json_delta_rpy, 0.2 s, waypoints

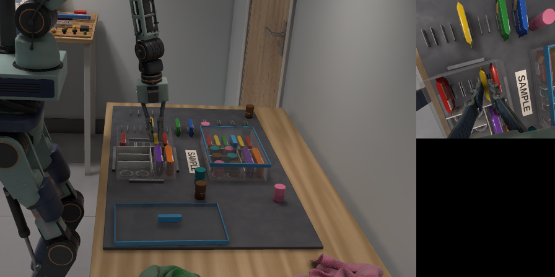R 394 -71 62, 11 0 -99, 99 2 11, 13. Base. Camera 298 -1783 822, 14 90 -41, 99 -12 8

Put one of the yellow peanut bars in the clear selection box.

{"arm": {"position": {"x": 0.6, "y": -0.3, "z": 0.2}, "rotation": {"roll": 0.0, "pitch": -0.3, "yaw": 0.0}, "grip": 0.08}, "base": {"forward": -0.1, "left": -0.2, "turn_left": 0.0}}
